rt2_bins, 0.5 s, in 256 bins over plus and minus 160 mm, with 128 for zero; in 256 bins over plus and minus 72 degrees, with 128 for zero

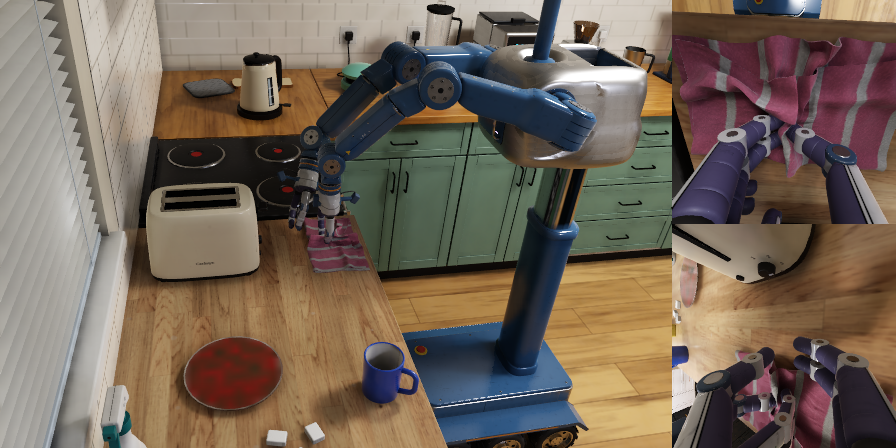R 715 56 51, 28 57 -77, 9 -82 -57, 20, tips 0 -19 146, 12 18 147, -12 18 147. L 638 83 21, 1 -3 -100, 0 100 -3, 0, tips 0 9 147, 12 -6 148, -12 -5 148. Camera 908 1398 931, -18 -82 -54, -98 19 5

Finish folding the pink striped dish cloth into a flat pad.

0 128 128 128 128 128 128 213 128 128 128 128 128 128 128 128 128 128 129 150 128 128 128 254 128 128 128 128 128 128 128 128 128
